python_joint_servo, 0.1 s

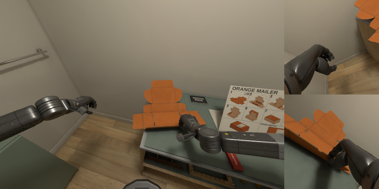R joints 86 67 -119 133 0 -62 97, 424 -242 874, 33 -2 -94, 94 7 33, 0, tips 15 35 123, 21 46 124, 5 46 124, -13 47 122, -28 48 109. L joints 65 77 -69 124 48 -51 49, 470 295 964, 21 -4 -98, -96 17 -21, 22, tips 15 -28 124, 21 -65 125, 4 -66 126, -13 -66 122, -28 -68 109. Torso joints 296. Base. Head 0 38. Camera 96 0 1397, 76 0 -65, 0 -100 0
right.servo_j([1.497, 1.171, -2.078, 2.327, -0.002, -1.083, 1.694])
right.gripper.move(0.000)
right.move_thumb(0.015, 0.035, 0.123)
right.move_index(0.021, 0.046, 0.124)
right.move_middle(0.005, 0.046, 0.124)
right.move_ring(-0.013, 0.047, 0.122)
right.move_little(-0.028, 0.048, 0.109)
left.servo_j([1.141, 1.341, -1.203, 2.161, 0.834, -0.899, 0.847])
left.gripper.move(0.022)
left.move_thumb(0.015, -0.028, 0.124)
left.move_index(0.021, -0.065, 0.125)
left.move_middle(0.004, -0.066, 0.126)
left.move_ring(-0.013, -0.066, 0.122)
left.move_little(-0.028, -0.068, 0.109)
torso.move(0.296)
base.move(0.000, 0.000, 0.000)
head.move(-0.002, 0.664)

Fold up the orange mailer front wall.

right.servo_j([1.466, 1.075, -2.036, 2.358, 0.088, -1.310, 1.769])
right.move_thumb(0.017, 0.067, 0.108)
right.move_index(0.017, 0.025, 0.112)
right.move_middle(0.005, 0.034, 0.115)
right.move_ring(-0.012, 0.043, 0.120)
left.move_index(0.022, -0.065, 0.125)
left.move_little(-0.027, -0.067, 0.109)
head.move(-0.003, 0.663)
